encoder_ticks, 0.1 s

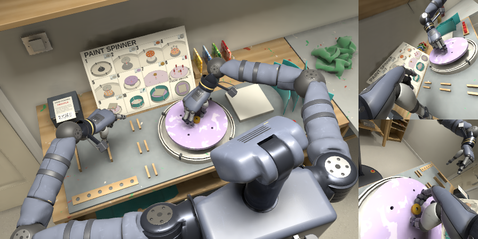R joints 87 24 -97 76 124 -65 -69, 530 -19 96, -1 0 -100, -36 93 0, 38, tips 15 21 124, 23 73 126, 6 73 125, -10 41 66, -22 39 59. L joints 64 78 -64 109 108 -46 -29, 517 287 180, 16 -19 -97, -63 74 -25, 72, tips 15 13 123, 16 -105 124, 6 -43 74, -10 -40 67, -21 -39 60. Torso joints 677. Base. Camera -208 246 1199, 56 -15 -82, -30 -95 -3
3039,2320,940,2913,3464,1313,1258,38,15,21,124,23,73,126,6,73,125,-10,41,66,-22,39,59,2782,2936,1325,3284,3274,1528,1718,72,15,13,123,16,-105,124,6,-43,74,-10,-40,67,-21,-39,60,677,0,0,2048

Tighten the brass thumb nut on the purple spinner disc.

3026,2212,959,2747,3491,1089,965,38,15,21,124,23,74,126,6,73,125,-10,41,66,-21,39,59,2781,2937,1325,3284,3275,1529,1716,72,16,13,123,16,-105,124,6,-43,74,-10,-40,66,-21,-38,60,677,0,0,2048
